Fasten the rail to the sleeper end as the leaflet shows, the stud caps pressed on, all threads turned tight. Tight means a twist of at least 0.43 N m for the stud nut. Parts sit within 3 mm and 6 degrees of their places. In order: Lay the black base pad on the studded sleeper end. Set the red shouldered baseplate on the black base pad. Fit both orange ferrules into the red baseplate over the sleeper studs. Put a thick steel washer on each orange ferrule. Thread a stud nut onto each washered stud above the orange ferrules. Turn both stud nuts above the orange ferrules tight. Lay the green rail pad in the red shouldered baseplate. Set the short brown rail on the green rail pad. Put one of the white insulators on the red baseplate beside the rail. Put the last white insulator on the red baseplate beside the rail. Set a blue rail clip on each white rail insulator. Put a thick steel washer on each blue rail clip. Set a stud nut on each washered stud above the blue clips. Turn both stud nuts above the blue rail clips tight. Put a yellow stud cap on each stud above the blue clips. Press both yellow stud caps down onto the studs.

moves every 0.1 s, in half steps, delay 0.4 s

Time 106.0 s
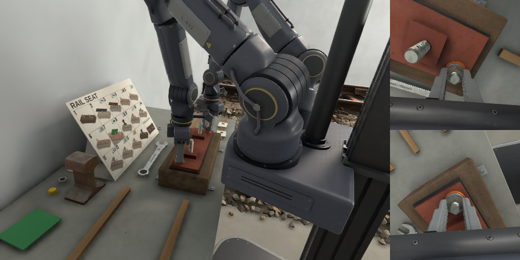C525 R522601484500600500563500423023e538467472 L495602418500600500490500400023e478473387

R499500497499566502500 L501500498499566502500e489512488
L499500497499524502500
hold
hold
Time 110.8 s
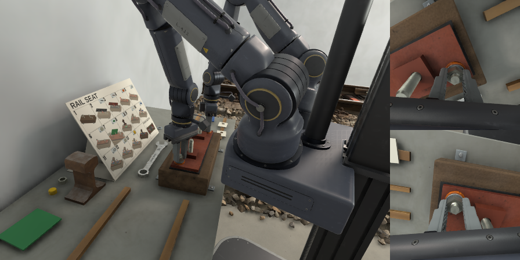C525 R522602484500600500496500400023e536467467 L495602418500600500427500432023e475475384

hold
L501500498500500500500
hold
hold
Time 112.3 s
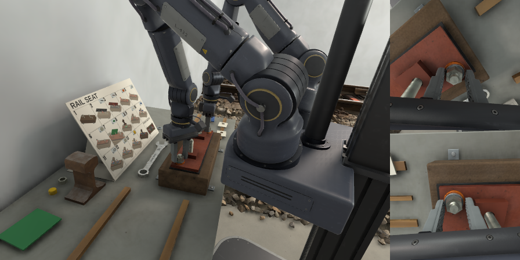C525 R522602483500600500484500401033e535468466 L495602418500600499420500439033e475476384

R502462501500498500500 L489408491499492502540
R505464508500486500500 L465412476500476500540
R509462515500468500500 L439430458501458498540
R514464527500448500500 L414464442500440500540
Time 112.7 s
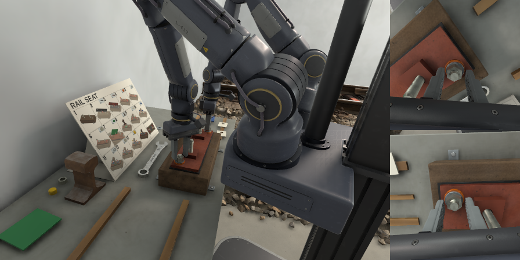C525 R522597483500600500484500401033e539463463 L495596418500600500419500441033e478470378

R516472538500430500500 L400496433500430500535
R517480544500418500500 L392516431500426500500
R519486545502416501500 L393520429500426500500
R521490546502416501500 L393520426499426502500
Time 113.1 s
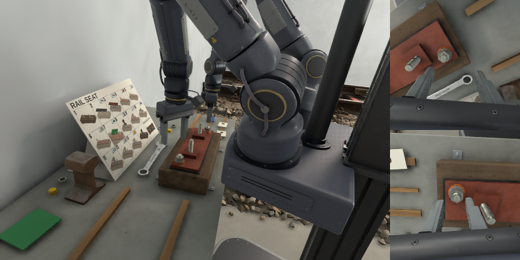C525 R523589486500600500500500400033e545458464 L485580412500600500434500425080e484461360

R519494545500416500500 L393518429499426502500
R519496545500414500500 L393518429499426502500
R521496546500414500500 L393520429499426502500
R521496546500414500500 L394520427499426502500
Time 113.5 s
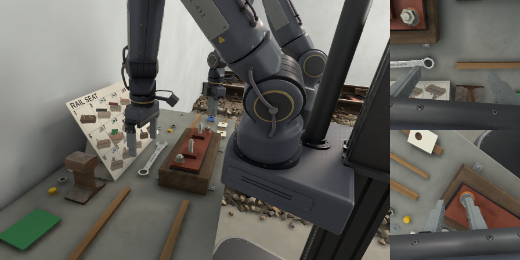C525 R527585495500600500555500417033e553456474 L463583397500600500482500402108e482464351

R520496543500416500500 L393520429501428503500
R520496543502418501500 L397518431502428501500
R521498546502414501500 L393520429500426500500
R520498543500416500500 L402536434499432502500
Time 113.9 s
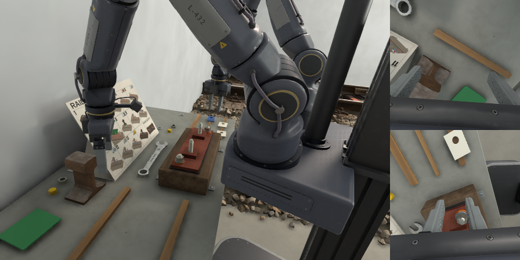C525 R531585505500600500594500466033e561456485 L440587381500600500536500407108e477470347

R519498545500414500500e542514543 L409556441499438502500
R519498545500414500500e541516540 L435572457499456502500
R521500546502414501500e539518536 L459580472499472502500
R521504546502416501500 L481568488501486503500
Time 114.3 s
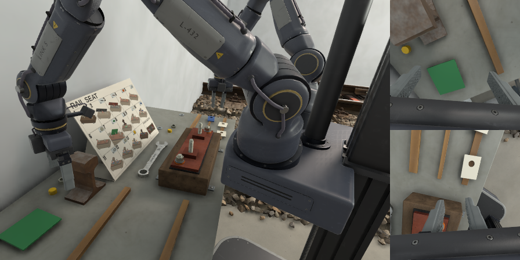C525 R535584514499600500596501526033e570458494 L417592366501600500579500439108e469482345

R522510544500416500500 L495546497
R520518540500422500500 L500524500
R517526537500430500500
R511530524502452501500
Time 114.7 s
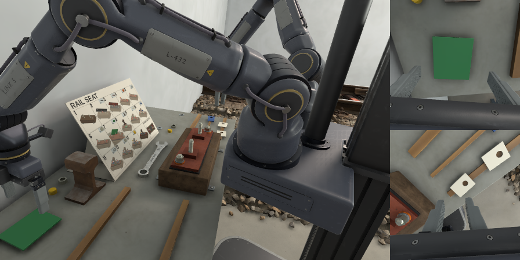C525 R538584524499600500563501578033e578462502 L405608358501600500593499464108e462499345

R506530513502474501500 L503498499
R502520504500490500500
R502506501
hold
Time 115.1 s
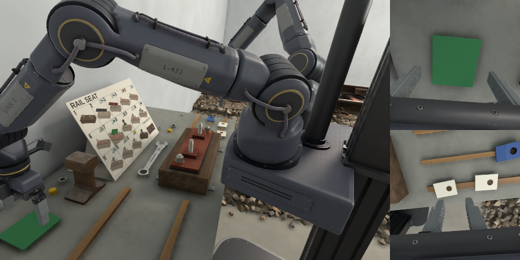C525 R542589532500600499515501599033e582467508 L404613358500600500594500465108e461501345

hold
hold
hold
hold
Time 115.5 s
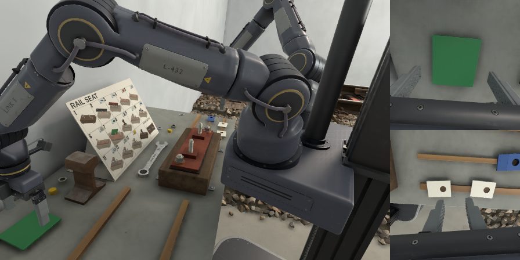C525 R542592533500600499507501600033e582469510 L404613358500600500594500465108e462501345

L502496501
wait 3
L503516499
L503534499
L501544498
L501542498
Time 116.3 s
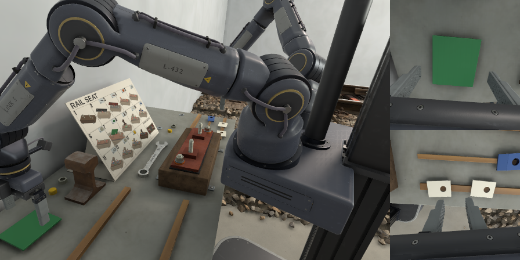C525 R542592533500600499508501600033e581469510 L404612358500600500594500465108e462501346

L503536499
L501524498500500500500
L500510500
hold
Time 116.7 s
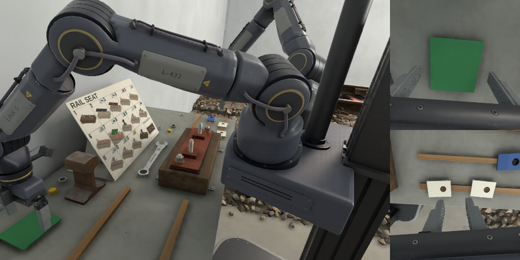C525 R542592533500600499508501600033e581469510 L404619358500600500594500465108e460507346

hold
L503498499500500500460
L503498499500500500460
L503498499500500500460
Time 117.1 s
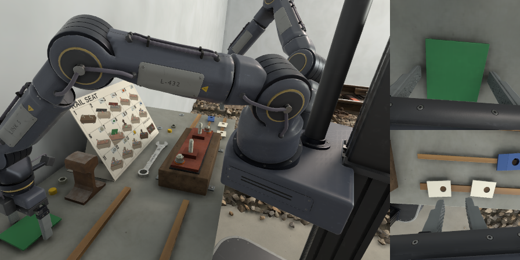C525 R542592533500600499508501600033e581469510 L404624358500600500594500465108e459510346

hold
hold
L501498498500500500460
L501498498500500500490
L502498501500500500490
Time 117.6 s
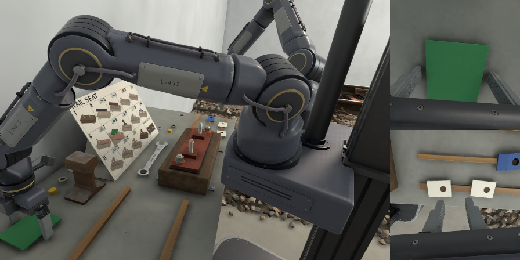C525 R542592533500600499508501600033e581469510 L404624358500600500594500465093e459510346

L502498501500500500490
hold
hold
hold
hold
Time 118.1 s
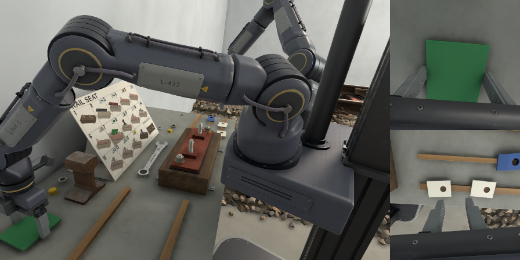C525 R542592533500600499508501600033e581469510 L404624358500600500594500465089e459510347

L503476499
L503450499
L500416500
L505396503
L518380516
L538386530500498500500
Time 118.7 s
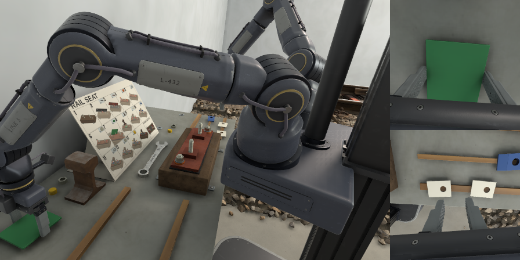C525 R542592533500600499508501600033e581469510 L404619358500600500594500465089e460506346

L563412553500496500500
L585448572
L598474585501498498500
L599486587500496500500
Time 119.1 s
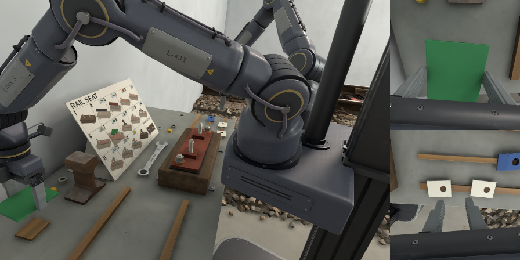C525 R542592533500600499508501600033e581469510 L408596361499600500594500465089e467487346

L599492587500496500500
L600492586501496498500
L602492587501496498500
L603492588500496500500
